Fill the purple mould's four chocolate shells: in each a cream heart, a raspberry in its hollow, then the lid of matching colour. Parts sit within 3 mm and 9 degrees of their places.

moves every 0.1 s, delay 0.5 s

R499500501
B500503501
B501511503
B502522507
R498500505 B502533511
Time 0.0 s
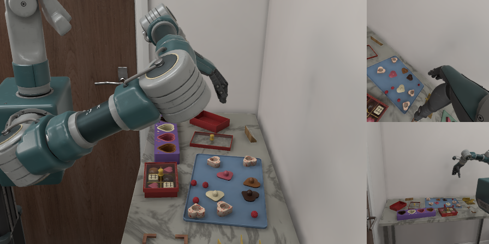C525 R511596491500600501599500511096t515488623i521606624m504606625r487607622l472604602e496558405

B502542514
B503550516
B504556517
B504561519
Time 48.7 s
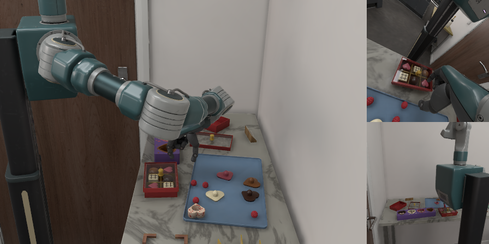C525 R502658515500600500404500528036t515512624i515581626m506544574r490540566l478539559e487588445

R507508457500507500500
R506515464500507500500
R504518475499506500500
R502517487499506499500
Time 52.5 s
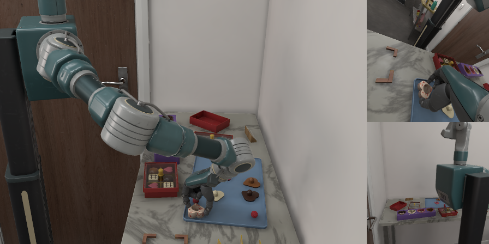C525 R512674476500600500415500553025t515518624i515574625m507544574r490540566l479539559e473588431

R495473518500484501500m500500497r500500497l500500498
R493477526500483500500
R491484532500482500500m500500497r500501498l500500498
R489490536500482500500e518501516
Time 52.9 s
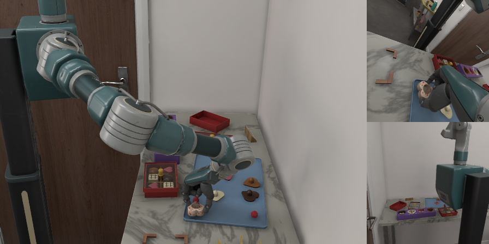C525 R511670477501600500413500550024t515519624i515573626m507544570r490540562l479540556e472586430

R489495537500483500500e521502520
R490499537500483501500m500501499r499501499l500501499e522502522
R490500536500483501500e522506525
R489499537500483500500e520506525
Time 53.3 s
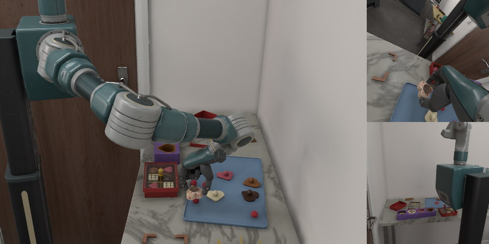C525 R509660485501600500404501528024t515519624i515573626m507544567r490540559l479540554e477585434

R489500537500483500500
R489500537500482500500
R489500537500482500500
R489500537500483500500
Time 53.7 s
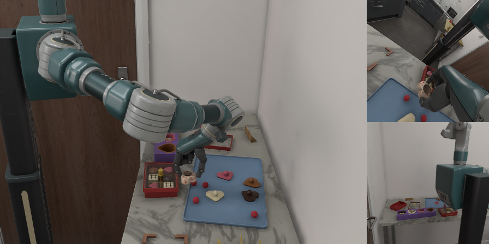C525 R505658500500600500400500502024t515519624i515573626m507544564r490541558l479541552e486586444

R490499536500483500500
R490499536500483500500
R489500537500482500500
R489500537500482500500e514496543
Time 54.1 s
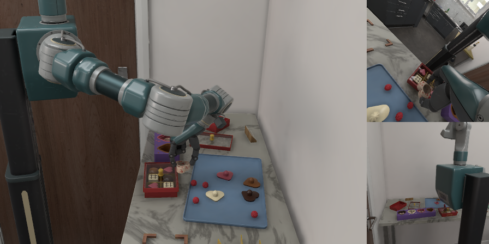C525 R500658516500600500403500475025t515519624i515573626m507545564r490541558l478541552e494589457

R489499537500483500500e513489544
R489500537501483500500e509493543
R489501537501483500500e507491547
R490503533500483500500e504491543
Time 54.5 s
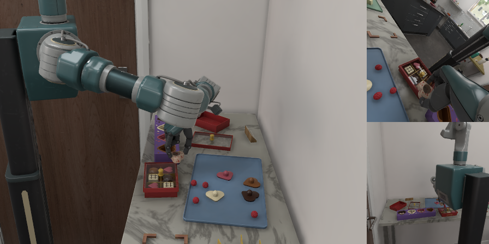C525 R495658531500600499413500451025t515519624i515573626m507545564r490541558l478541552e500591473

R492503527500483500500e502491538
R494504518500486500500e500493528
R496504510500491500500e500492517
R498503504501496499500e500493509
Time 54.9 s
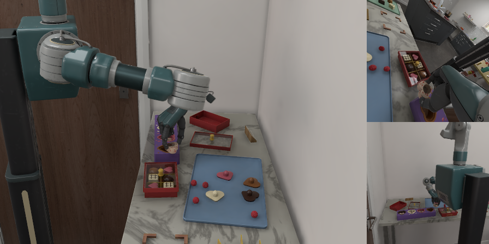C525 R491658547500600500429500430025t515519624i515573626m507545564r490541558l478541552e504587493

Re500498503
R499500501500500500500
hold
hold
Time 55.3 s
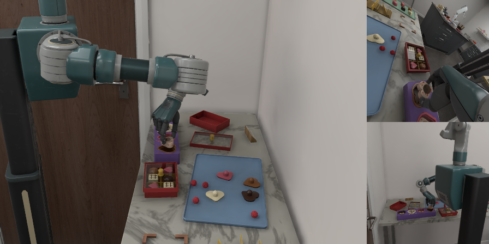C525 R488660557500600499446499416025t515519624i515573626m507545564r490541558l478541552e504584506

hold
R498503500
R498507500
R498509500
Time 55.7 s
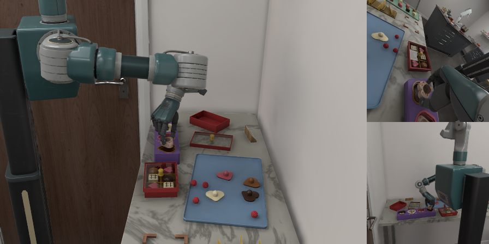C525 R488661557500600500448500415025t515519624i515573626m507545564r490541558l478541552e504583507

R498509500
R499507500
R499504501t500505500i500495499r500501500
R499502501t500502500i500498500
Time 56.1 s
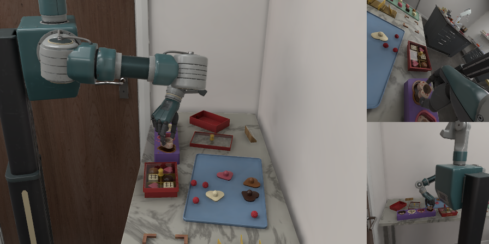C525 R488662557500600500448500415025t515519624i515573626m507545564r490541558l478541552e504584507

R499502501t500499500i500501500r500499500
Rt500499500i500502500r500499500
Rt500498500i500502500
Rt500498500i500502500
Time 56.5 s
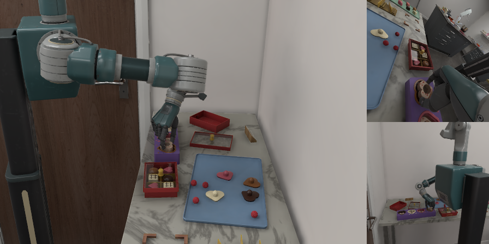C525 R487666557500600500448500415025t515519624i515573626m507545564r490541558l478541552e504586507

Rt500495500i500506500m500500502r500500501l500500501
Rt500495500i500507500m500499505r500500503
Rm500500506l500498506
Rm500500506
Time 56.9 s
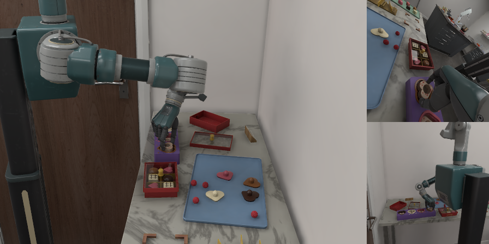C525 R488666557500600500448500415028t515517625i515575626m507545564r490541558l478541552e504586507

Rm500499505r500500502l500500503
R498499500r500500502l501500502
Rm500499502
R499499501r500500502
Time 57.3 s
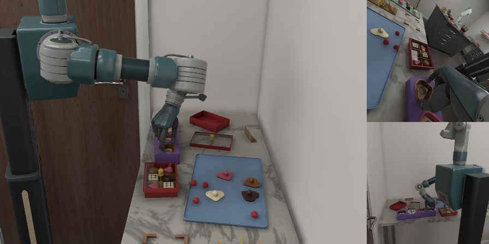C525 R488666557500600500448500415035t515513625i515581626m507544568r490541560l478541554e504586507

R499499501r500500502l500500501
Rr500500502
Rm500500501r500500502
R499499501r500500502
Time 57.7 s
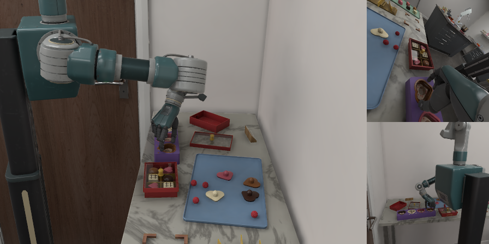C525 R487666557500600500448500415036t515512624i515582626m507543574r490541563l479539558e504586507

R499495501
R499491499500499500500t500503500i500498500
R502486493500496500500t500508500i500492500
R506484485500493500500t500512500i500488500
R511486475500491500500t500502500i500497500
R514491467499491500500t501508499i501493499m500500497r500500498l501500499
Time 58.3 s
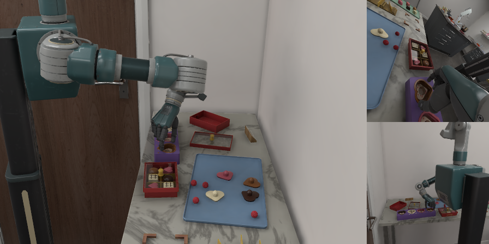C525 R487665557500600500448500415036t515512624i515582626m507543574r490541566l478540559e504586507

R516495464499492500500t500502500i500497500m499500500r500499500l501500501
R517498464500492500500t500504500
R516499464500492500500i500498500m500500501r500500501l500500501
R516500464499492500500t500506499i501492498m500501498r500501498l500500498
